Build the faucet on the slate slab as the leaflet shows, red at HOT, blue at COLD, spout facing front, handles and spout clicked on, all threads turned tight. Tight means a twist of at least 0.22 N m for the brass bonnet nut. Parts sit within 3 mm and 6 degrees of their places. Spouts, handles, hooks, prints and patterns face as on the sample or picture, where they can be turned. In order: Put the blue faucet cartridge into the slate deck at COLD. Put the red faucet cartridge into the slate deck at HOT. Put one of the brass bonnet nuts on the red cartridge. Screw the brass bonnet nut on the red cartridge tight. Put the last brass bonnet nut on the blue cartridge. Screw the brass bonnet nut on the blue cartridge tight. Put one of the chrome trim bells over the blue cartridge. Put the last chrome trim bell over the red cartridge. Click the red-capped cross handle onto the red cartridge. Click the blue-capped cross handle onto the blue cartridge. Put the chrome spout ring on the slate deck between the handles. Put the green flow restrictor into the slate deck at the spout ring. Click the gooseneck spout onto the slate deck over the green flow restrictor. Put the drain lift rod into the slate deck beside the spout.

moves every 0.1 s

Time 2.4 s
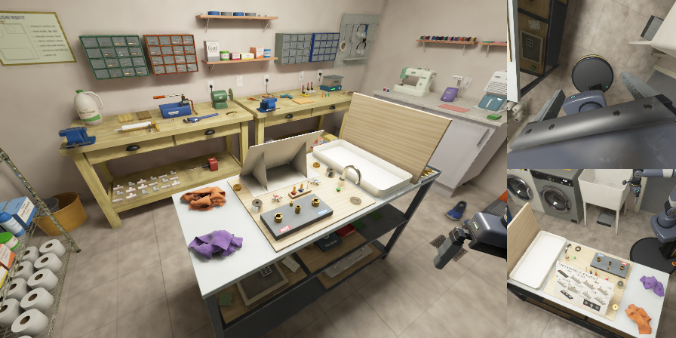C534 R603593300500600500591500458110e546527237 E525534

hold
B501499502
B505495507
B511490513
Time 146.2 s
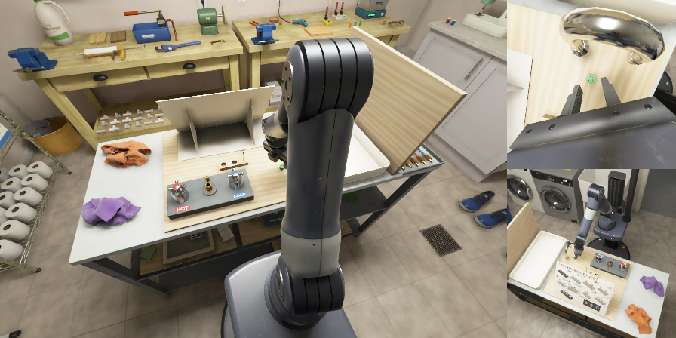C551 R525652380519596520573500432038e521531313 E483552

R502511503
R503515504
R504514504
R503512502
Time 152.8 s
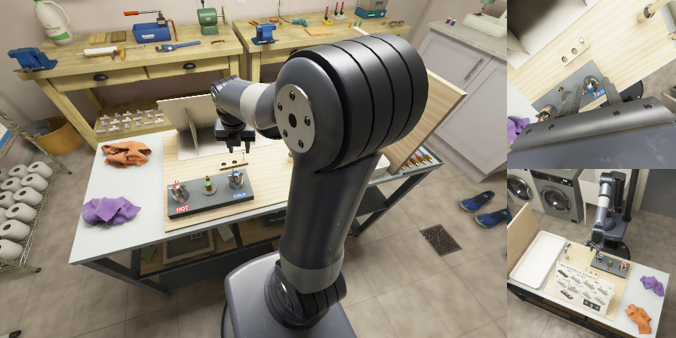C551 R488619367504598517600497497043e517523289 E483552

R553500527494490500500
R553500527494491500500
R553500527495491499500
R552501527495490499500
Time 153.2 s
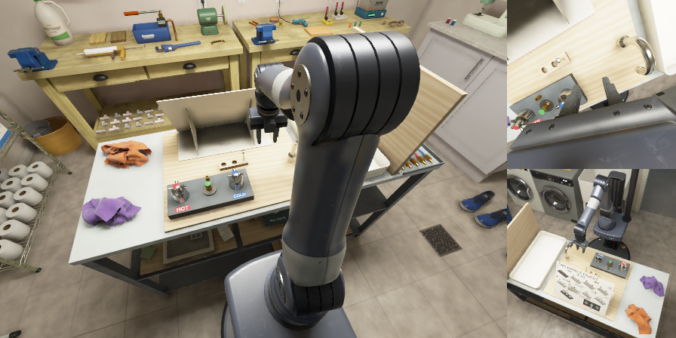C551 R511619379502600509599497512043e522525298 E483552

R551501527495490500500
R548501525495491501500
R543502521496492500500
R531504515497494500500
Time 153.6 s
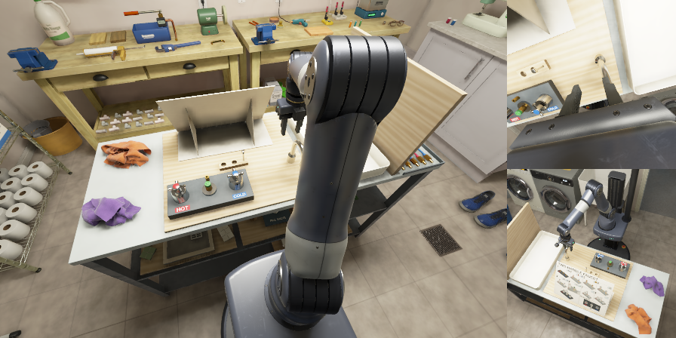C551 R529620389500600502597499524043e528530310 E483552

R520505510
R509503504500499500500
hold
hold
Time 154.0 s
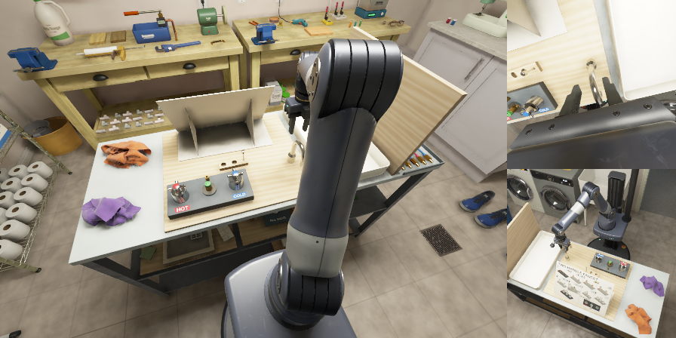C551 R537622393500600500596500528043e530532314 E483552

hold
hold
hold
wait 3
R500510498500499500500
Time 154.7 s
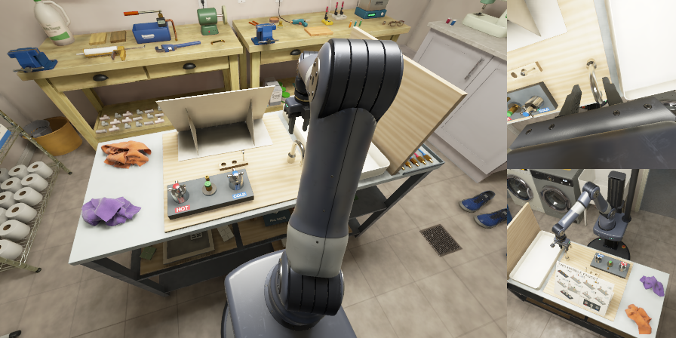C551 R537622393500600501596500528043e530532314 E483552

R500521498499498500500
R500530499
R500535499500499500500
R500536499
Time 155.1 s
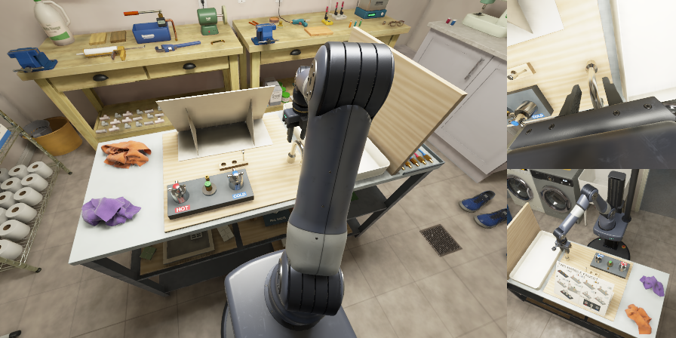C551 R537634392500600500595500530043e530535318 E483552

R500532499
R500523499
R500514499500500500467
R500506499
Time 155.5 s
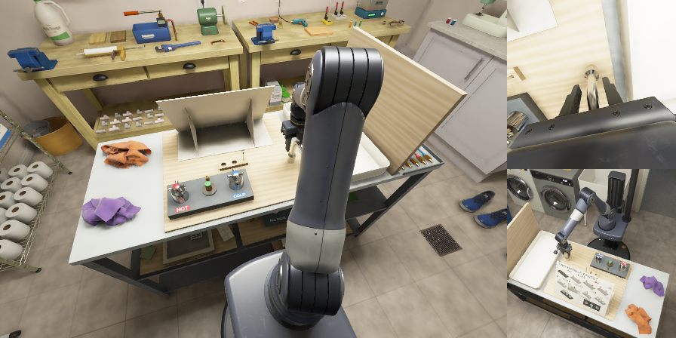C551 R537644392500600500595500530043e531538323 E483552

hold
hold
hold
hold
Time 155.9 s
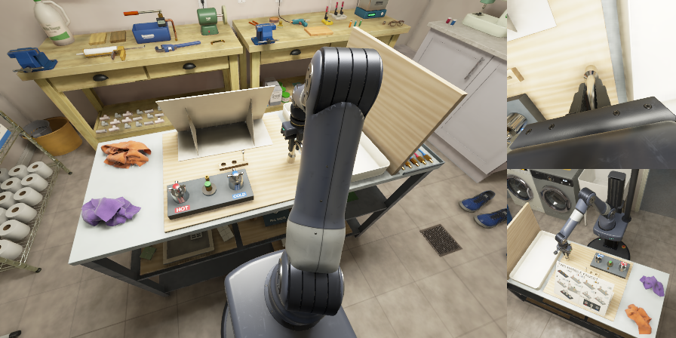C551 R537645392500600500595500530018e531538323 E483552

hold
R500492499
R500484499
R500478499
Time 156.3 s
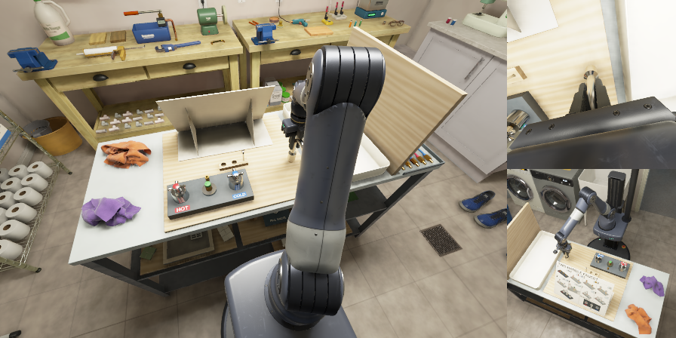C551 R537642392500600500595500530018e531537322 E483552

R499475498
R494468496
R488462494
R475460491
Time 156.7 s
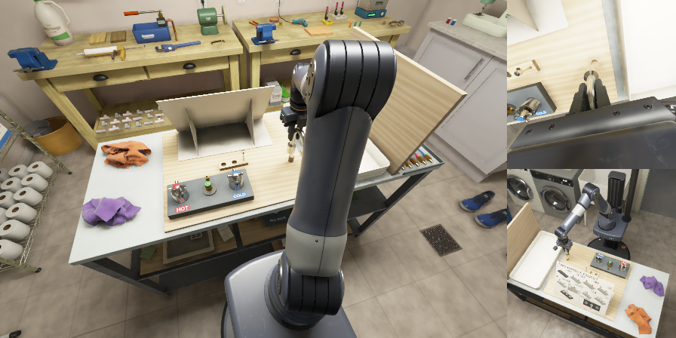C551 R533627391500600500595500530018e529533315 E483552

R462464489499500500500
R450476488498501500500
R443488488
R441495487499500500500
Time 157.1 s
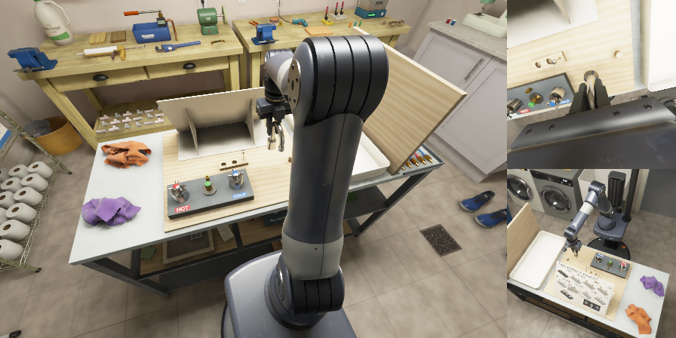C551 R511618385501600498596500529018e522529309 E483552

R442498484498500500500
R443500478
R446500474498501500500
R449499468
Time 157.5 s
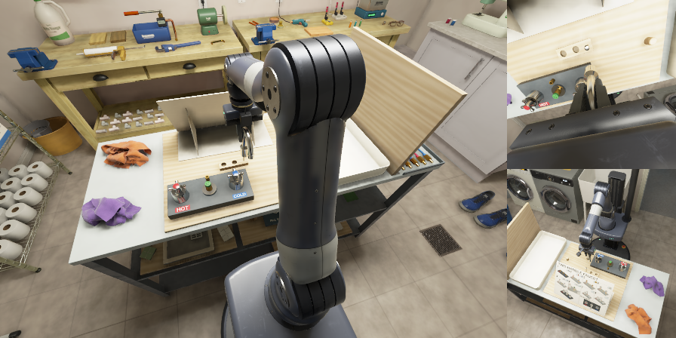C551 R486618376501600496596500529018e514528305 E483552

R451500463498500501500
R454500460498500501500
R457501459
R461505462499500500500
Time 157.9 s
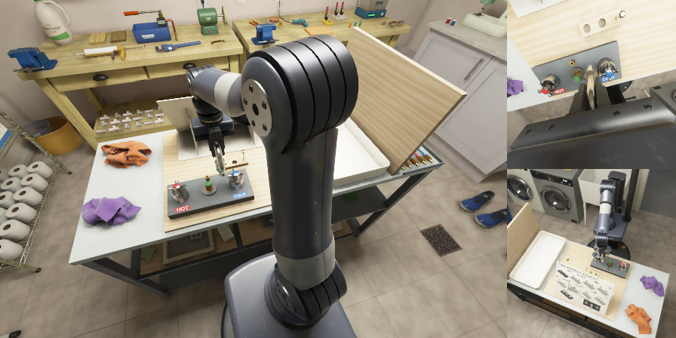C551 R467618359501600494596501528018e509526298 E483552

R466509466498501500500
R476511477
R486511488499500501500
R494508495
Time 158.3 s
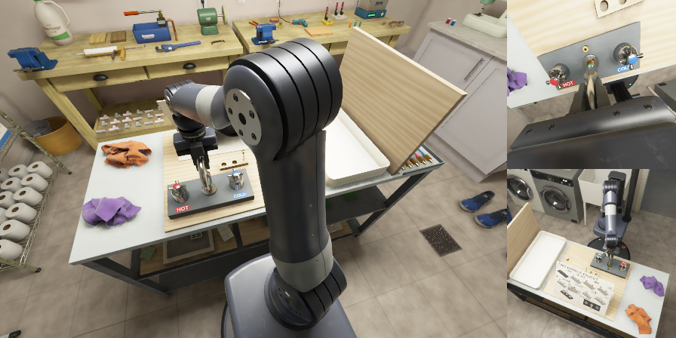C551 R457623350501600492596501528018e505527296 E483552

hold
hold
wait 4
R502499500
hold
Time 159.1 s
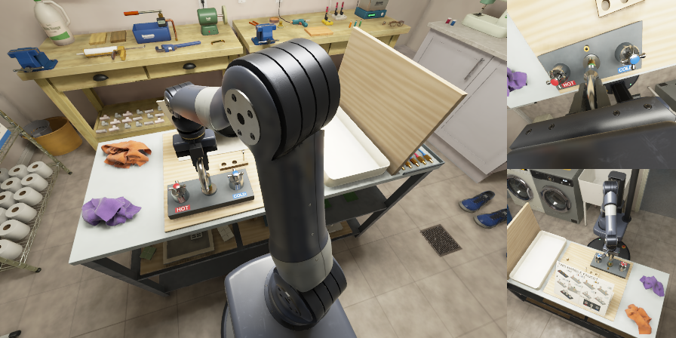C551 R457624350501600492596502528018e505527296 E483552

R502499500
hold
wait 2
R501500500501500500500
R501501500502500500500
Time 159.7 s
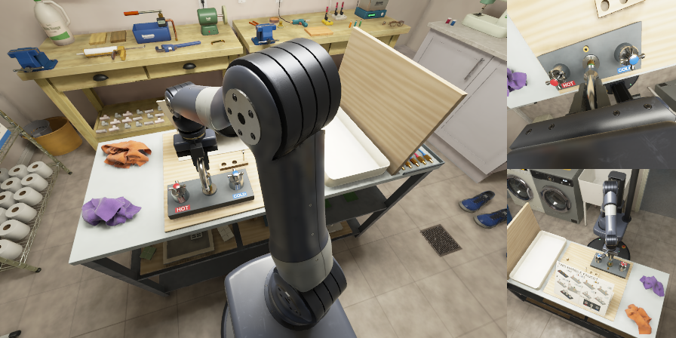C551 R457624350501600493596501528018e505527296 E483552

R501501499503499500500
R501501499503499500500
R501501499502500500500
R501501500502500500500
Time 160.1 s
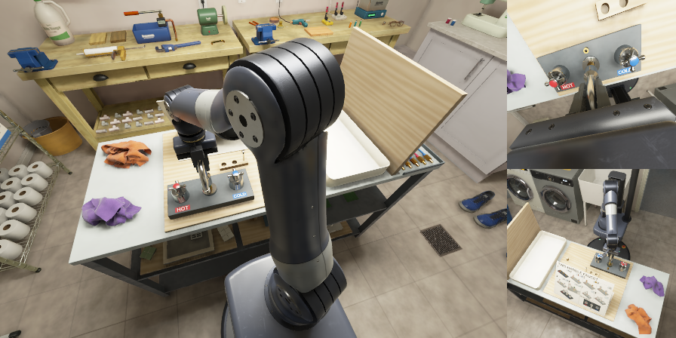C551 R457625350501600497596500529018e505526295 E483552

R501502500
R501504499
R501505499
R501504500
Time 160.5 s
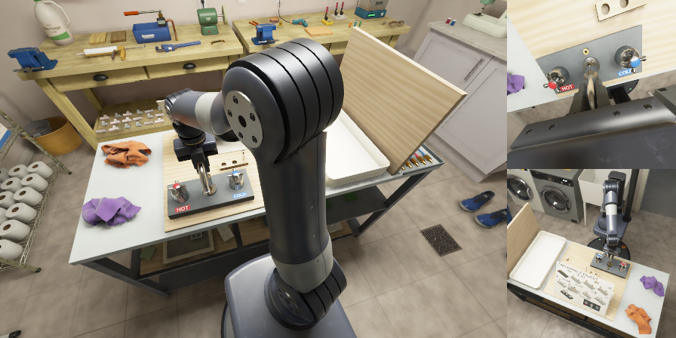C551 R457626350501600498596500529018e505526295 E483552

R501502500
hold
hold
hold
R501504499
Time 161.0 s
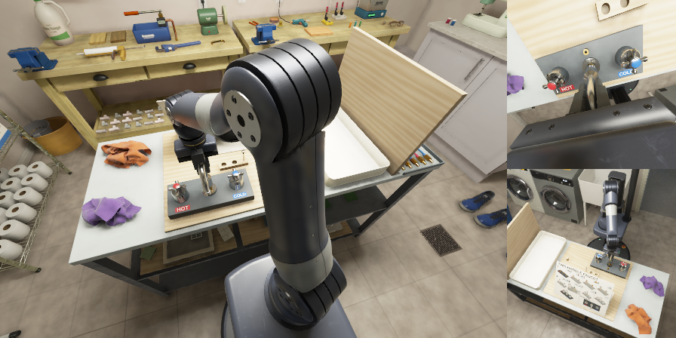C551 R457627350501600498596500529018e505527295 E483552

R501508499
R501511500
R501511500
R501510500
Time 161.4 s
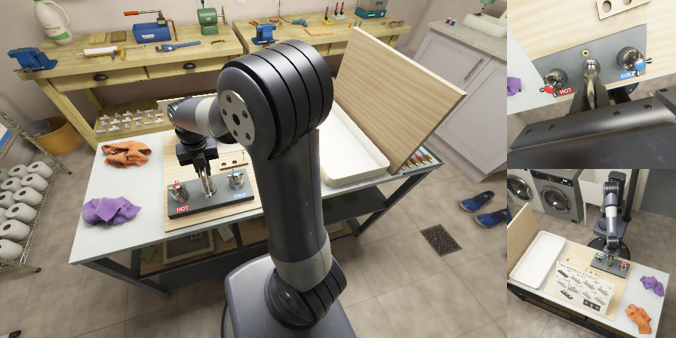C551 R457631350501600498596500529018e503528297 E483552

R501510499
R501510499
R501509500
R501512500
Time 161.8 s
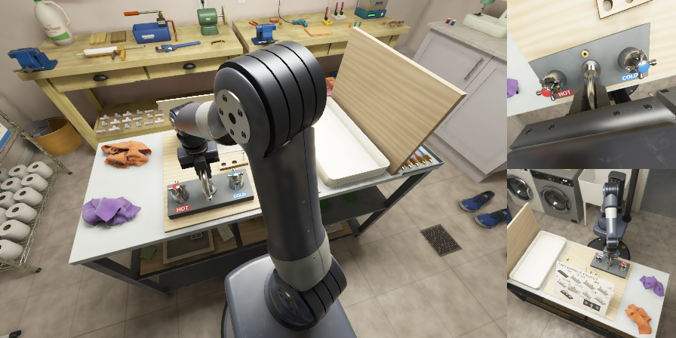C551 R457635350501600498596500529018e502528299 E483552

R501515500
R501516499
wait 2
R501509500
R501504500
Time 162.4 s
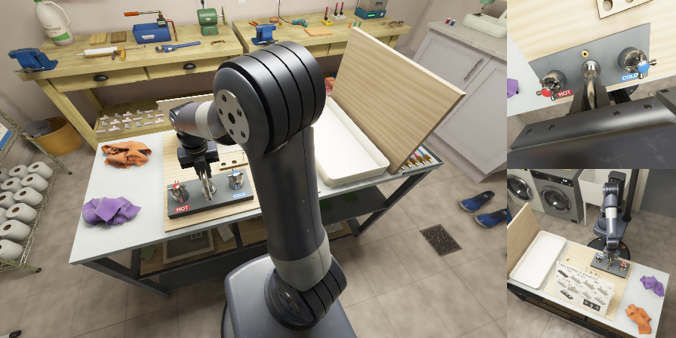C551 R457634350501600498596500529018e502528299 E483552

R501500500
R501498500
R501497500
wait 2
R501499500
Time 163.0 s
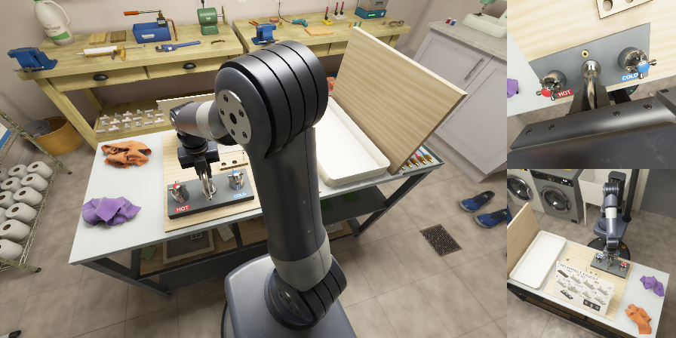C551 R457634350501600498596500529018e502528298 E483552

hold
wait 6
R501499500500500500515
hold
hold
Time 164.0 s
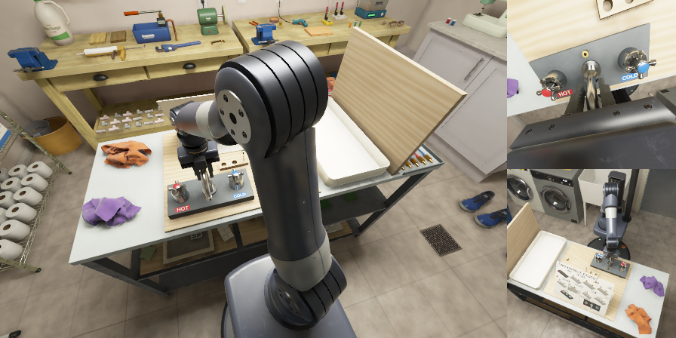C551 R457634350501600498596500529028e502528298 E483552

hold
R501498499
R501489499
R501478499
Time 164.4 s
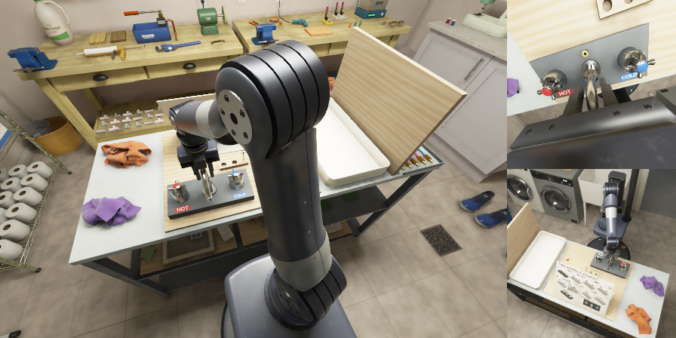C551 R457632350501600498596500529033e503528297 E483552

R501469499
R501465500
R501463501
R505465506
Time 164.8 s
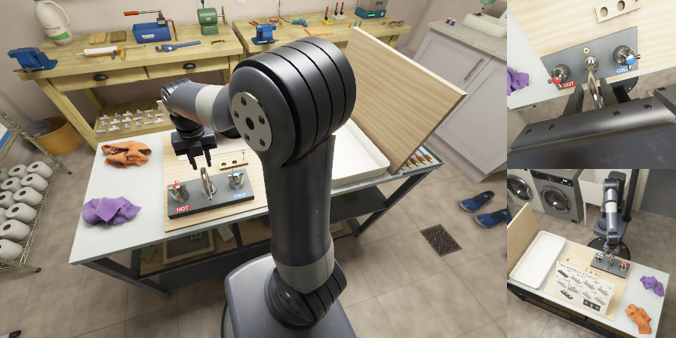C551 R457618350501600498596500529033e507525292 E483552

R517477522
R529490538501500500500
R535499547
R536505547
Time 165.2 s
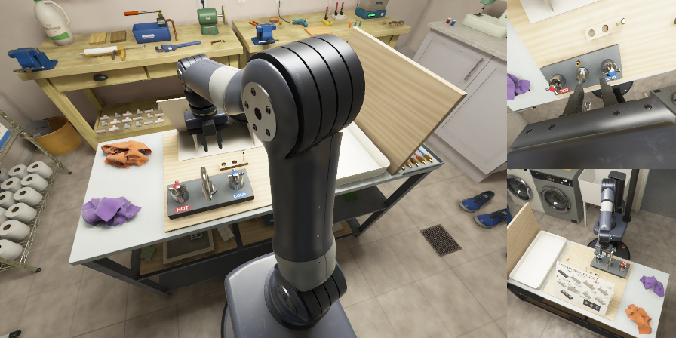C551 R467612364500600499596500529033e509526297 E483552

R534516544501499500500
R530525538
R525534532
R520540526
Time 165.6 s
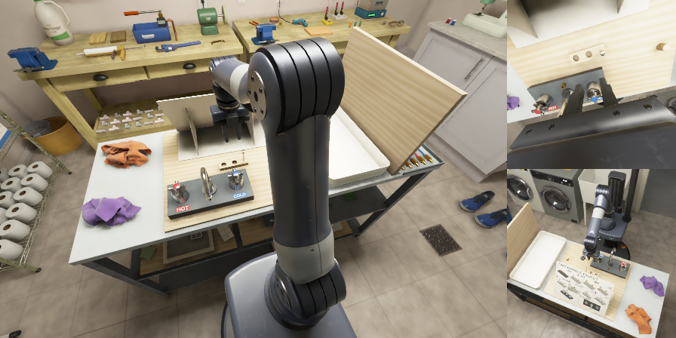C551 R480622381500600499595500530033e510531309 E483552

R516542521
R513538516
R510529512
R507519507
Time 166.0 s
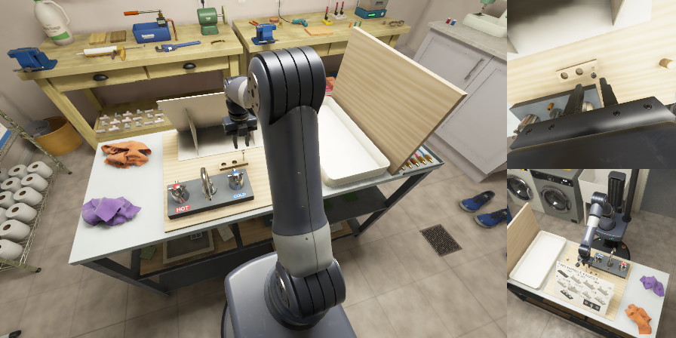C551 R486638389501600499595500530033e509537320 E483552

R504509503
hold
hold
R500499499
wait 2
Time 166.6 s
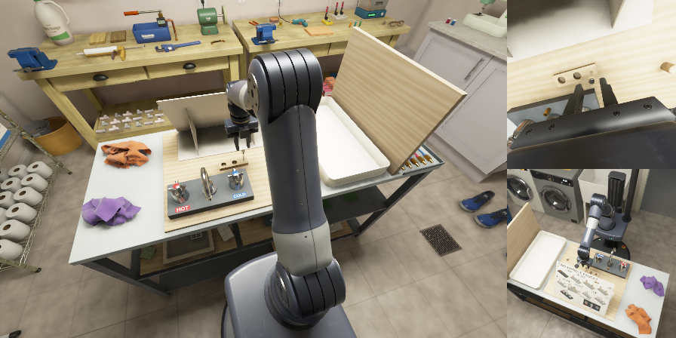C551 R486641390501600500595499530033e509538321 E483552

hold
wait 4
R501506499
R501512499501500501500
R501516500
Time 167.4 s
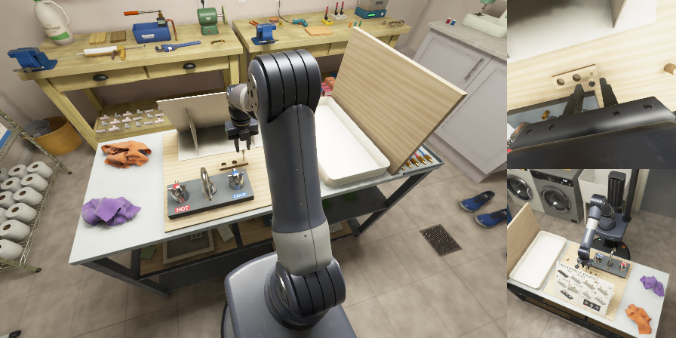C551 R487644390500600500595500530033e509539322 E483552

R501515499
R501513499
R501509499500500500477
hold
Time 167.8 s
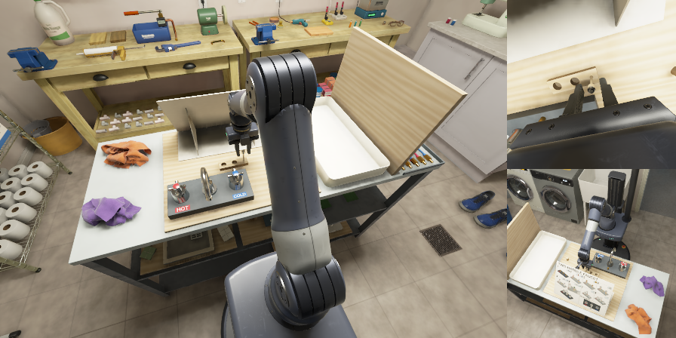C551 R487649390500600500595500530028e508541325 E483552

hold
hold
hold
hold
R500498500
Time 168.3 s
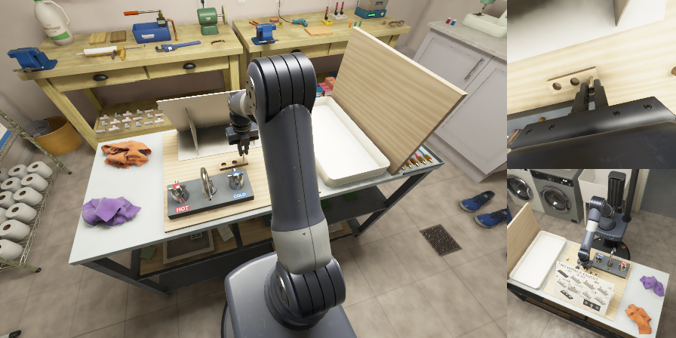C551 R487649390500600500595500530013e508541325 E483552

R500491500500500500497
R500483499500500500497
R498473496500500500497
R492466492500500500497
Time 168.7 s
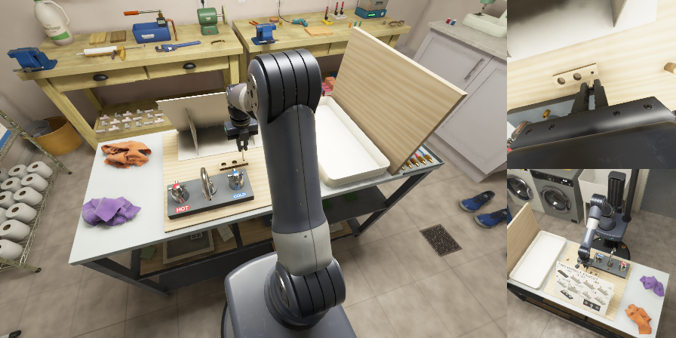C551 R486641389500600500595500530013e509539322 E483552

R479467480
R466473469
R457483461
R455493459
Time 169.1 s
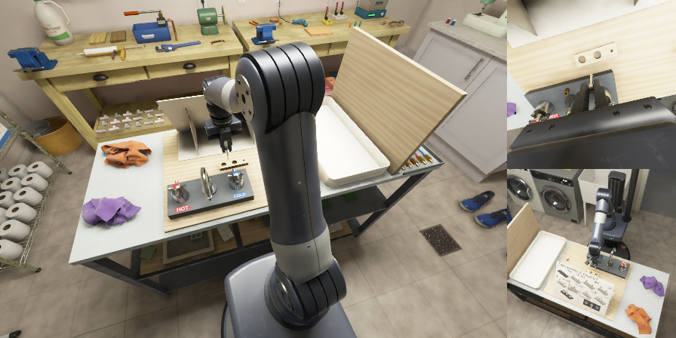C551 R470631376500600500595500530013e506533311 E483552

R456499461
R461502465
R471504473
R482505483
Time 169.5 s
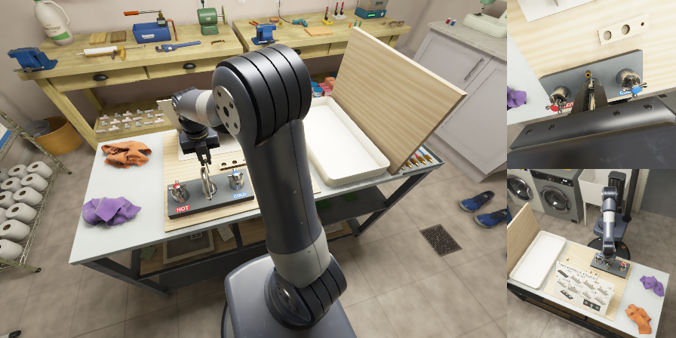C551 R455632362500600500595500530013e500531305 E483552

R492503492
hold
hold
hold
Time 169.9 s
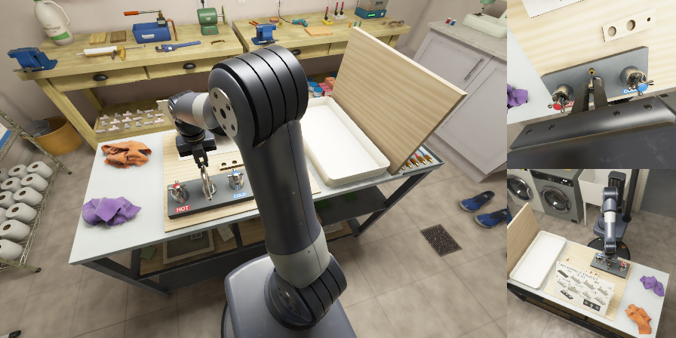C551 R454633361500600500595500530013e499531304 E483552

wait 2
R501500500
R501502500
R502504500
R502505500
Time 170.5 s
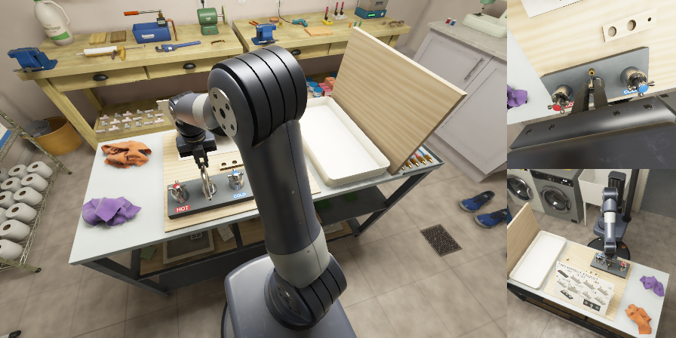C551 R454634361500600500595500530013e499532304 E483552

R501505500501500501500
R501505500
R501504499
R501504499
